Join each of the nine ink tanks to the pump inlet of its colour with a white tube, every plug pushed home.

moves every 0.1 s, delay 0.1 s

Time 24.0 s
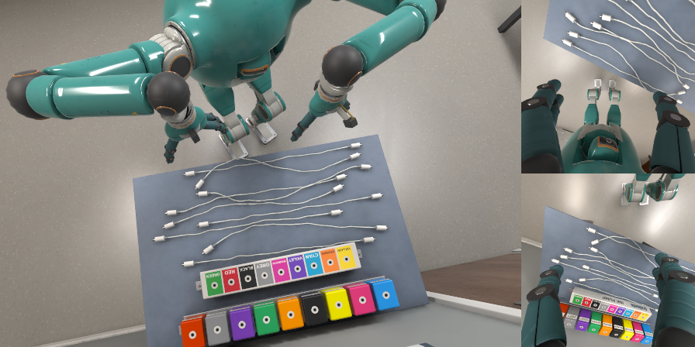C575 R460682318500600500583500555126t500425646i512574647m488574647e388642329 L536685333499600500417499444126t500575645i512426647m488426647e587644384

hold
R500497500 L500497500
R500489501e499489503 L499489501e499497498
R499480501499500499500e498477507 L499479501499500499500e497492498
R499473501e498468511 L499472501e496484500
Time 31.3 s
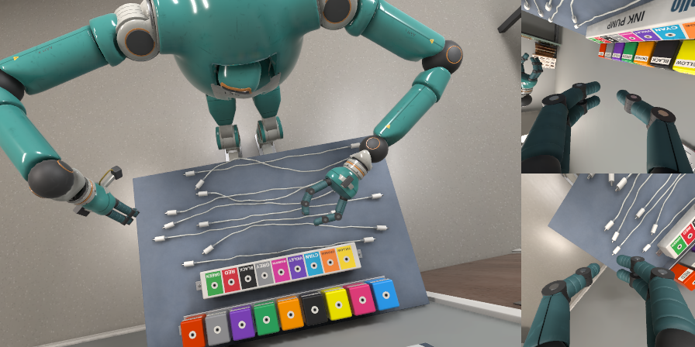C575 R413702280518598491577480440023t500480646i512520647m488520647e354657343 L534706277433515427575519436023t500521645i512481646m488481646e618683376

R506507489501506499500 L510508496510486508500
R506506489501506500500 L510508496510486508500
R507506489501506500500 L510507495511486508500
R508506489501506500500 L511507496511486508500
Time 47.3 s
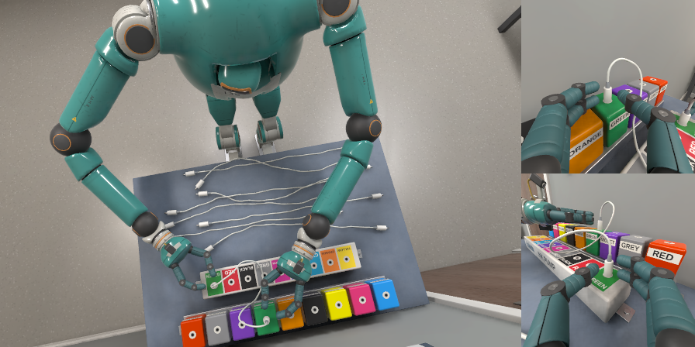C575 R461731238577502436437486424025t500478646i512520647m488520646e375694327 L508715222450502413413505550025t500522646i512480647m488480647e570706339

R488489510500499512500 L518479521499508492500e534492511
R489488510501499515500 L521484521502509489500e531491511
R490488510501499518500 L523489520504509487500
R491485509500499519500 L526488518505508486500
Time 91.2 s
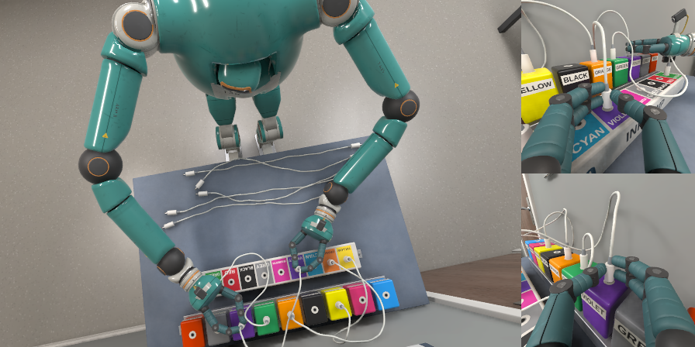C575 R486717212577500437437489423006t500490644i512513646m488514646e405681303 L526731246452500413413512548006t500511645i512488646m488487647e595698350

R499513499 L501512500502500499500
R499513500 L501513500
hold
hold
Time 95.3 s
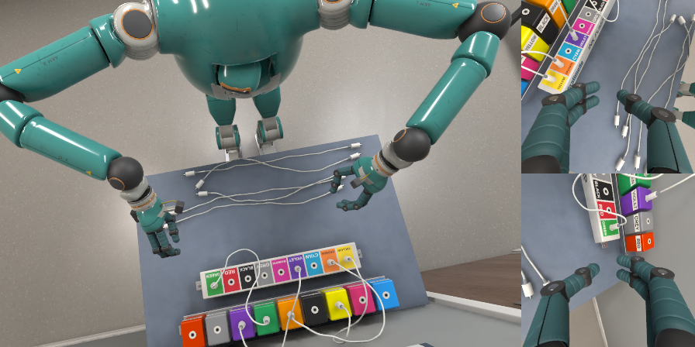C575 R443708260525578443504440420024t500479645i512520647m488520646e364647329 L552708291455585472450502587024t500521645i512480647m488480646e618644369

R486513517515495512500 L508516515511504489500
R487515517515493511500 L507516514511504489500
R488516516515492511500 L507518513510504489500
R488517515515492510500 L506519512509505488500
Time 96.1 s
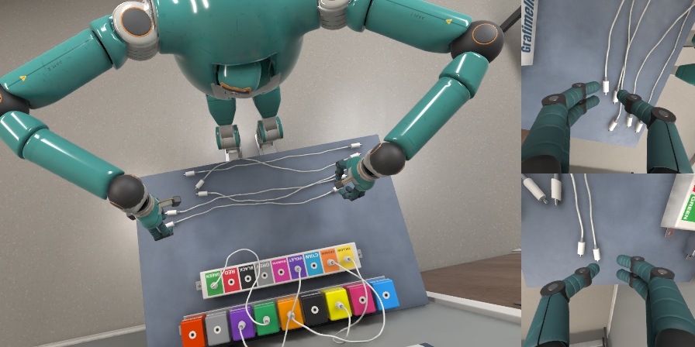C575 R432723274504599485536485408024t500479645i512520647m488520646e368647324 L558724302486599501460493591024t500521645i512480647m488480646e612644358

R498527503511492506500e514513484 L500525502502504489500
R499525501508495504500 L500521501501502492500
R499521500505497503500 L499518501500501495500
R500515500502498502500 L499514500
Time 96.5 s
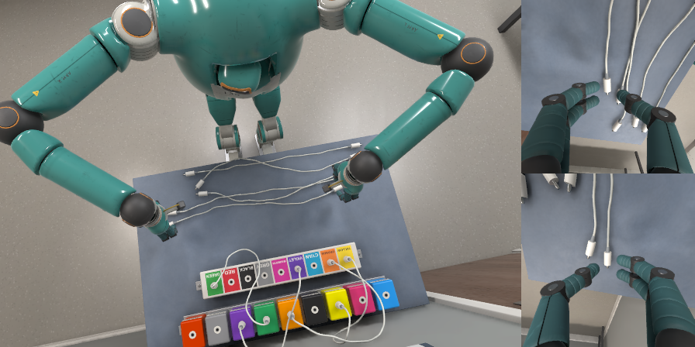C575 R430734276496600500545502411024t500479645i512520647m488520646e373652318 L559734303501600504464496593024t500521645i512480647m488480646e608647350

R500510500 L500509500500501499500
L500504500
R500502500
L500500500
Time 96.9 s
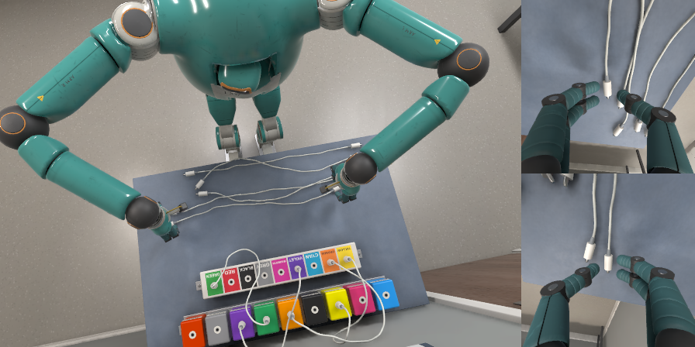C575 R430737276495600501546503411024t500479645i512520647m488520646e375654316 L559737303502600504465497593024t500521645i512480647m488480646e607649348

hold
R500501500 L500501500
R500506500 L500503500
R501512500 L500505500
R501516500500499500500 L500509499
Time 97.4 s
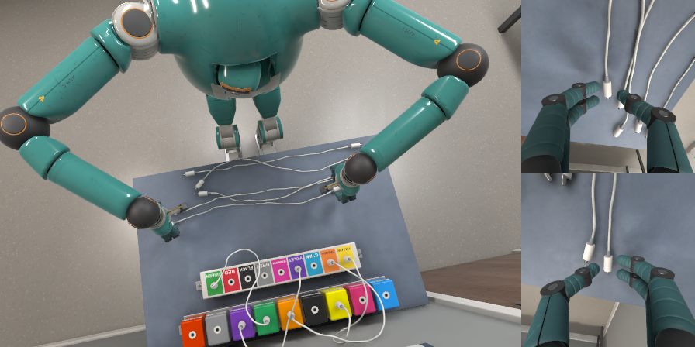C575 R431739276495600501546503411024t500479645i512520647m488520646e375655316 L559738303502600504465497593024t500521645i512480647m488480646e607650348

R500516500 L500512499
R500512500500499499500 L500514500
R500507500 L500513500
L500510500499500500500
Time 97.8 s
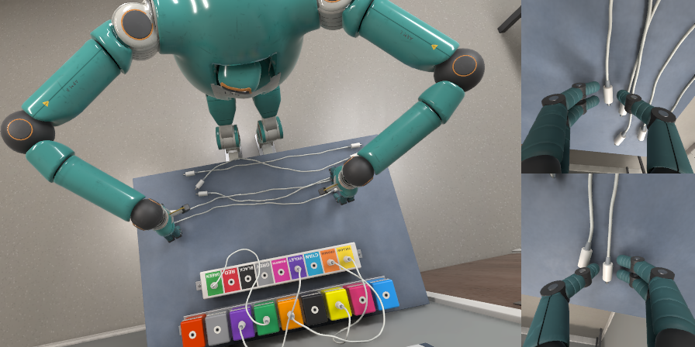C575 R431745276496600501547503412024t500479645i512520647m488520646e376658315 L559743303502600504465497593024t500521645i512480647m488480646e606652347

L500507500
hold
L499502500
hold
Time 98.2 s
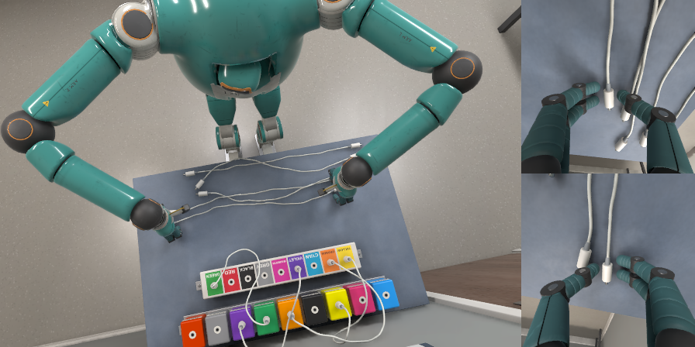C575 R431745276496600501547503412024t500479645i512520646m488520646e376658316 L559745303502600503465498593024t500521645i512481646m488480646e606654347

Li500499501
hold
hold
Li500498501
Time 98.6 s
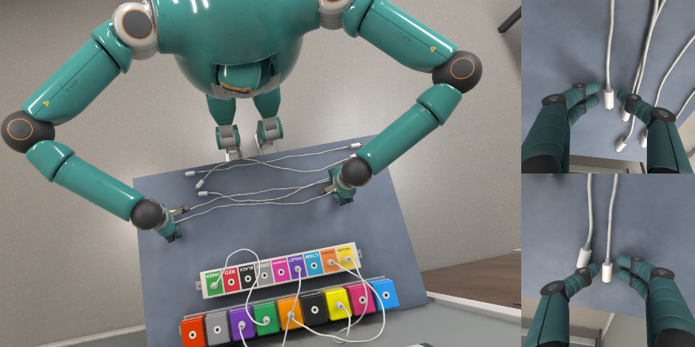C575 R431745276496600501547503412024t500479645i512520646m488520646e376658316 L558745303502600503464498593024t500521645i512481646m488480646e606654347

hold
Rt500502500i500498500m500498500 Lt500498500i500500501m500502500
R499502501t500504500i500496500m500496500 L500502501t500496500i500503500m500504500
Rt500504500 L499502502t500496500
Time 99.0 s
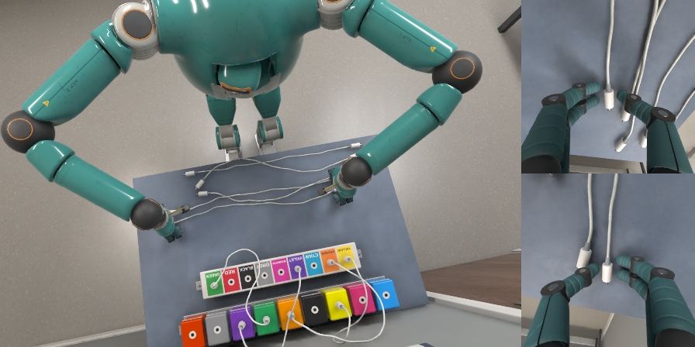C575 R431745276496600501547502412022t500480645i512519646m488519646e376658316 L559745303502600503464498593022t500520645i512481646m488481646e606654347

R499502502501500501500t500504500i500496500m500496500 Lt500496500i500504500m500504500
Rt500504500i500496500m500496500 Lt500496500m500504500
R499503501t500504500i500496500m500496500 L500503501t500496500i500504500m500504500
Rt500504500i500496500m500496500 Lt500496500m500504500
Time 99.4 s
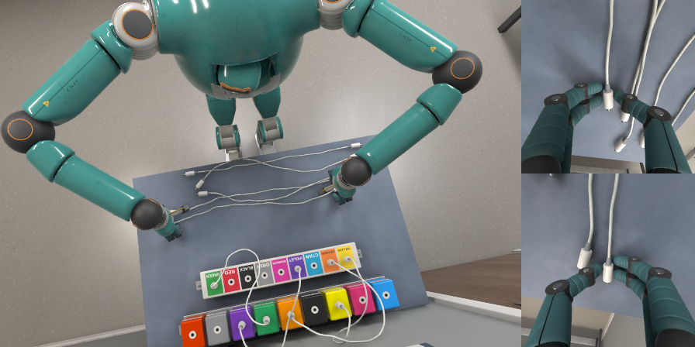C575 R431745276496600501547503412013t500485645i512516646m488514646e376658316 L558745303502600503464498593014t500515645i512484646m488485646e606654347

Rt500499500m500501500 Lt500501500i500503501m500504500
Ri500496501m500501500 Lt500501500i500503501m500499500
Li500504501
Ri500496500 Li500504500
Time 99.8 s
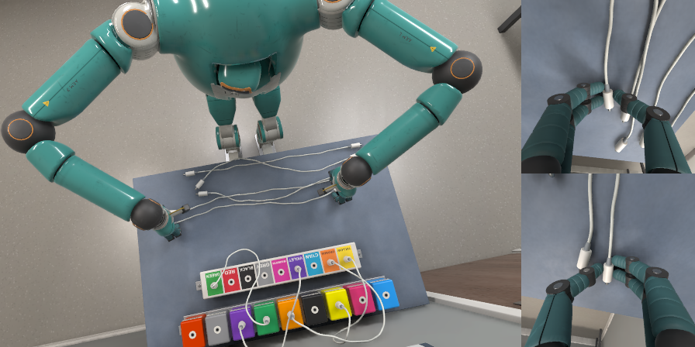C575 R431745276496600501547503412012t500485645i512513646m488514646e376658316 L558745303502600503464498593012t500515645i512487646m488486647e606654347

Ri500495500 Li500505500
Li500505500
Ri500501500
Rt500506498i500497499m500496499 Lt500495498i500502499m500504499
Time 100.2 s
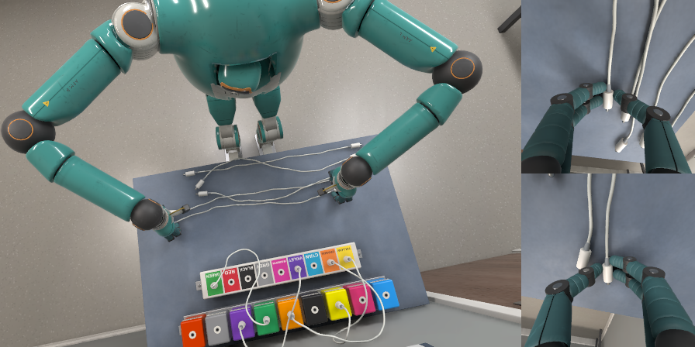C575 R431745276496600501547503412011t500484645i512510646m488514646e376658316 L558745302502600503464498593011t500516645i512490646m488485646e606654347

Rt500513495i500492497m500491497 Lt500488495i500507497m500509497
Rt500518492i500487495m500486495 Lt500482492i500511495m500513495
Rt500516493 Li500512495
Rt500516493m500487495 Lm500513495
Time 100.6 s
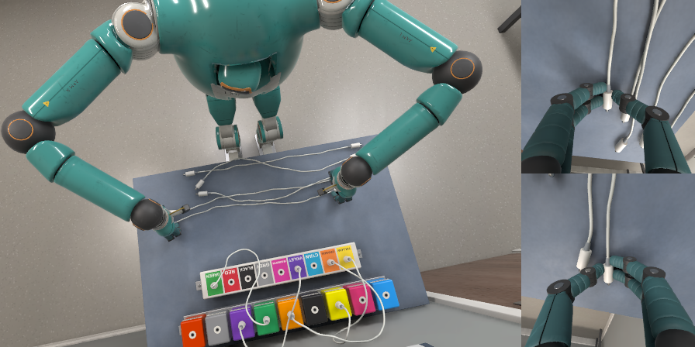C575 R431745276496600501547503412007t500487645i512510646m488513646e376658316 L558745303502600503464498593007t500513644i512490646m488487646e606654347

hold
hold
R500497501i500487495 L500498502
R500491501 L499492502
R501483500499501499500 L498485500500500502500
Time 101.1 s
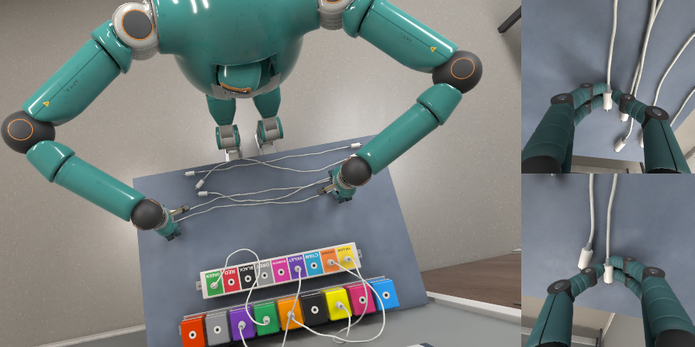C575 R431744276496600502547503412007t500487645i512509646m488513646e376658316 L558745303502600503464498593007t500512644i512490646m488487646e606654347

R502478501498504497500 L498481499499500504500
R504473499497507495500 L497476499497501507500e509486513
R505469496496509493500 L496473498496502510500
R505468493495511492500e489484512 L494474495495501513500
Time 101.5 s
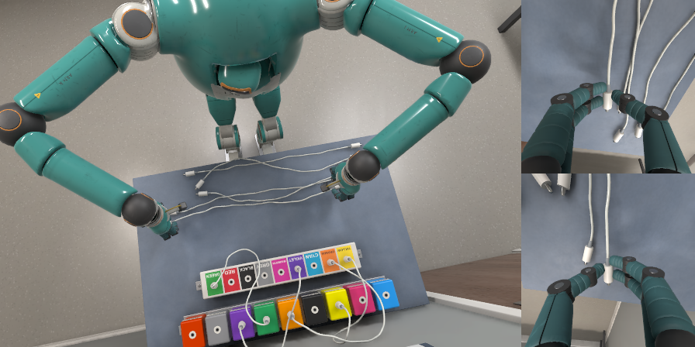C575 R432734276501600498541498409007t500487645i512509646m488513646e373654318 L557736303495600500466498594007t500512644i512490646m488487646e608650351

R506469489493513490500e491483512 L492475492494501514500
R508471486493514489500e490488512 L490477489493501514500
R509472484493514488500e492492510 L488479487492501515500
R509475484493513488500e494495508 L487482486492500515500
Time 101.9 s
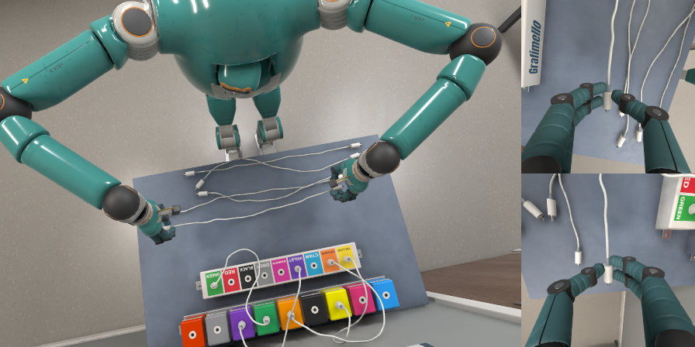C575 R435721270515598487521484404007t500487645i512509646m488513646e369648323 L553725298475596491467500595007t500512644i512490646m488487646e613646358

R509473482492512488500e494492509 L487480484492499515500
R509475481493512488500 L487483484492499514500
R509476480492512487500 L486485484491499514500
R510477479492511487500 L485485482491498514500
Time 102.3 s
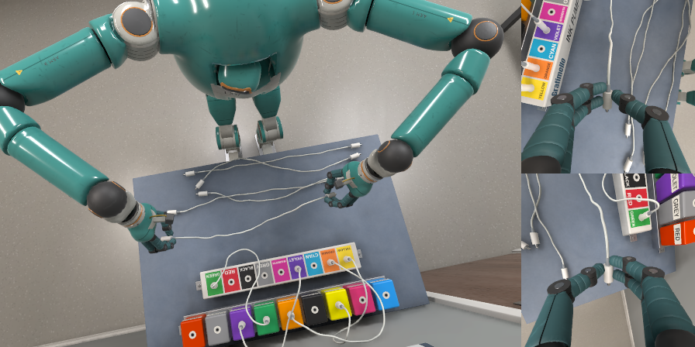C575 R440709262528592472499472404007t500487645i512509646m488513646e366645326 L547717292455587479466505594007t500512644i512490646m488487646e615647362

R510479479491510487500 L484487482491497514500
R511480477491509486500 L483490481491497513500
R512482477491509485500 L482492481491497513500
R513483475491508485500 L481495480491496514500
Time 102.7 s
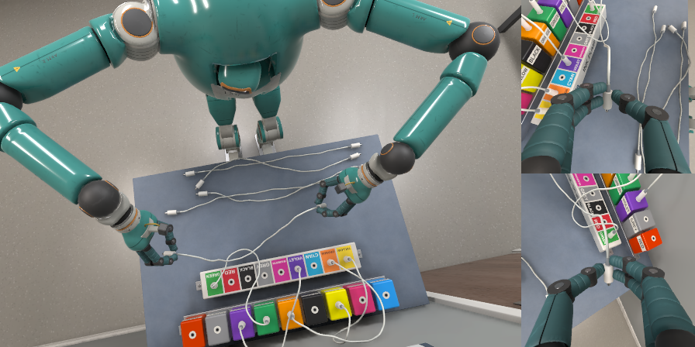C575 R445700253540580457479462410007t500487645i512509646m488513646e365645328 L539711283440573467461510592007t500512644i512490646m488487646e616651363

R514485474491507485500 L481498480491496513500
R514488473491506485500 L481500480491495513500
R515490473490505484500 L481501480491495513500
R515493473490504484500 L481504480491494513500
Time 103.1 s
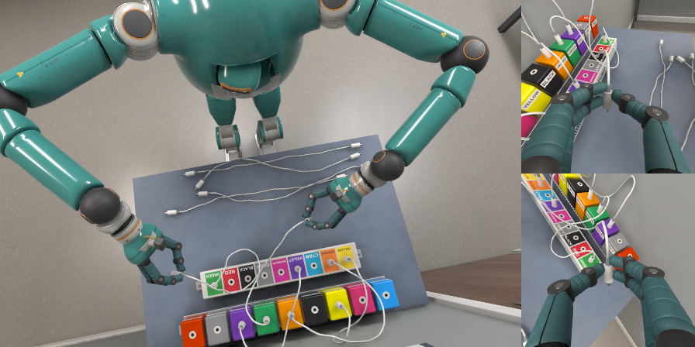C575 R451694241552563442461458418007t500487645i512509646m488513646e366647326 L531710274430555454453514587007t500512644i512490646m488487646e615658360

R515494472490503483500 L481506480491493512500
R516495471491502483500 L480509481491493512500
R516497471491502483500e512524486 L480510481491492512500
R516499471491501483500e514529486 L481511481491491511500
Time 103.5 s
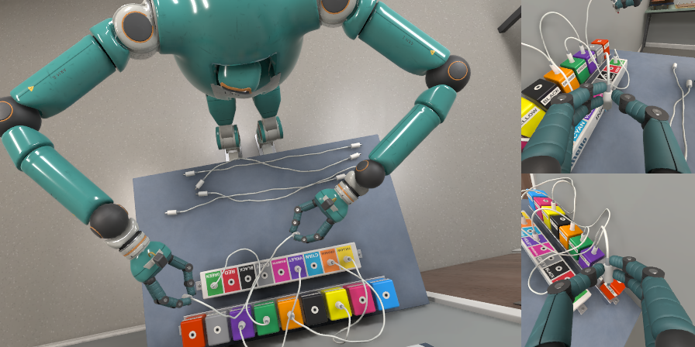C575 R458691229562541433447459426007t500487645i512509646m488513646e369655322 L522712265427535441442515580007t500512644i512490646m488487646e611670356

R516502471492500483500e517534486 L481510481492491510500e483527487
R515504470493499482500 L481510481492490510500e480527487
R515508470494498482500 L482512480493489510500e478526486
R513514473496498482500 L481511480493488509500e475524484
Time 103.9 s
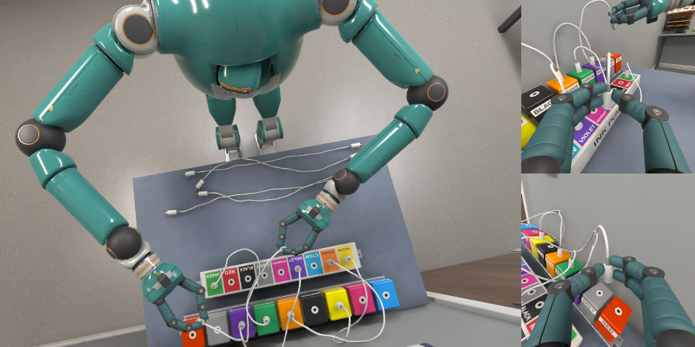C575 R466691216570516430438466429007t500487645i512509646m488513646e377667315 L514716257433516428429515569007t500512644i512490646m488487646e604682350

R510524479499497482500 L482514480494487508500e472525485
R506528487503496485500 L483513480495488506500
R503530493506496489500 L484512480496489505500
R501528497506497493500 L487512482498492504500
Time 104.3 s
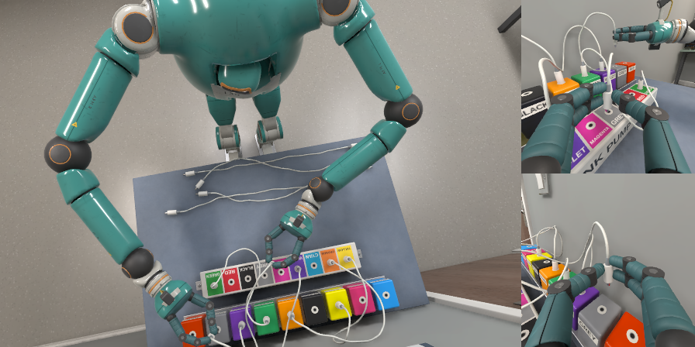C575 R470701209575500434435482426007t500487645i512509646m488513646e389674308 L507721248445503416417512555007t500512644i512490646m488487646e593692344

R500522499505498496500 L490510484499494502500
R500516500503499499500 L494508488
R500512500 L495506493
R500506500 L498503497
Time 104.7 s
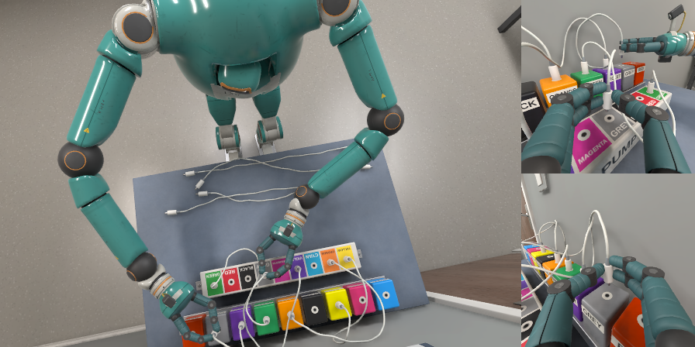C575 R470710208577500436437490423007t500487645i512509646m488513646e394677307 L504725241452500412413510548007t500512644i512490646m488487646e583698341

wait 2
R500500500 L500500500
hold
R500502500501500499500 L500501500500500501500
R499504499502499498500 L499503500500500502500
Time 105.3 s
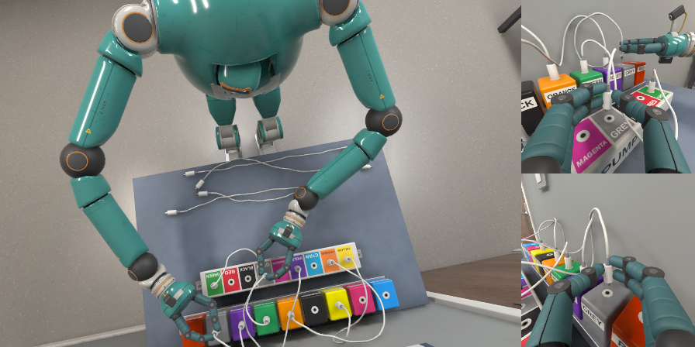C575 R470711208577501436437490423007t500487645i512509646m488513646e395678307 L503726241452500413413510548007t500512644i512490646m488487646e582699340

R499507499503499497500 L499506500501500504500
R500507499503500497500 L499507500502501504500
R500508500502500497500 L500506499502501504500
R500505500502500498500 L500504499
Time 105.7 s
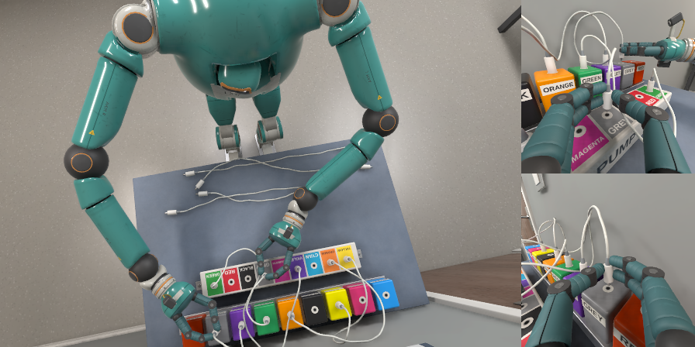C575 R470714208577500437437496423007t500487645i512509646m488513646e396680306 L503728241451500413413505549007t500512644i512490646m488487646e581701341

R500505500501500499500 L500505500
R500504500 L500505500
R500506500 L500505500
R500506500 L500505500
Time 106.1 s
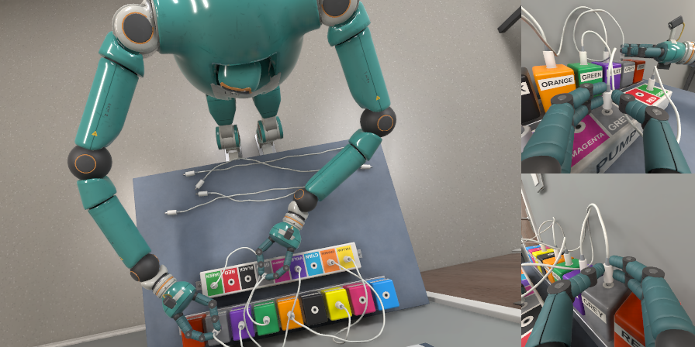C575 R470716208578499437437498422007t500487645i512509646m488513646e398681306 L503730241451499413413503549007t500512644i512490646m488487646e580703342

R500509500 L500508500
R500510500501500501500 L500510500501500500500
R500509500 L500509500
hold
